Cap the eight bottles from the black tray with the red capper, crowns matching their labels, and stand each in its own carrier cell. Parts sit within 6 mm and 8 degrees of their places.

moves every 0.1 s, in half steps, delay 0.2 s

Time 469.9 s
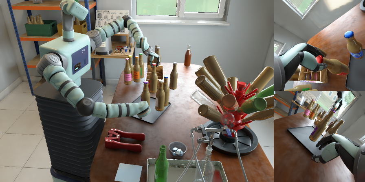C529 R509699534489595529535476591030t512518604i520561605m505561606e439649482 L533656629500600500409500459021t513479605i521447605m506445606e480591685

L516460589503476500500
L516474589503476500500
L516486589501476498500
L515492591501478498500
L515494591500478500500
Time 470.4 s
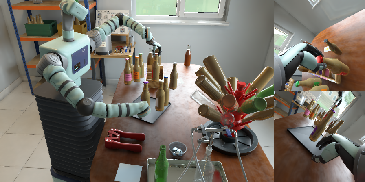C529 R509699534489595529535476591030t512518604i520561605m505561606e439649482 L538646654499600500421499439021t513479605i521447605m506445606e468590694

L515494591502476501500
L516492589501476498500
L515492588501476498500e499498502
L515492588501476498500e504498498
L515498591503478500500e508502496
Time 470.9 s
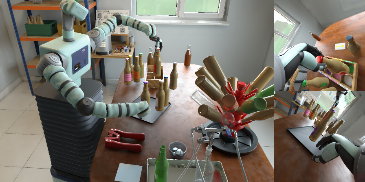C529 R509699534489595529535476591030t512518604i520561605m505561606e439649482 L544647680499600499436499423021t513479605i521447605m506445606e463591698

L516502589503478500500
L514494585501478498500
L514486582501478498500
L513484574501480498500
L510488564501482498500
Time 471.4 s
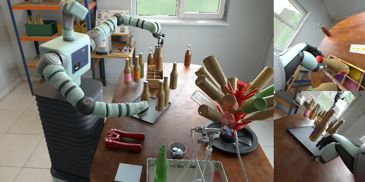C529 R509699534489595529535476591030t512518604i520561605m505561606e439649482 L549648705499600499454499411021t513479605i521447605m506445606e464591697

L508492555501486498500
L508492545503488500500
L505492532503490500500
L503492522501494498500
L500492513501496498500
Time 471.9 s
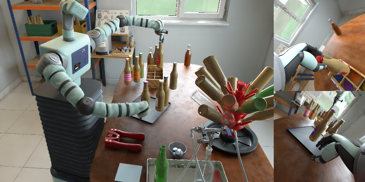C529 R509699534489595529535476591030t512518604i520561605m505561606e439649482 L553646723499600500469499405021t513479605i521447605m506445606e470594694

L498492506
hold
hold
hold
hold
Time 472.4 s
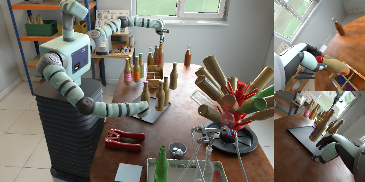C529 R509699534489595529535476591030t512518604i520561605m505561606e439649482 L554647728500600500473500404021t513479605i521447605m506445606e473595693

hold
L494490495
hold
L495490496
Lt501478493
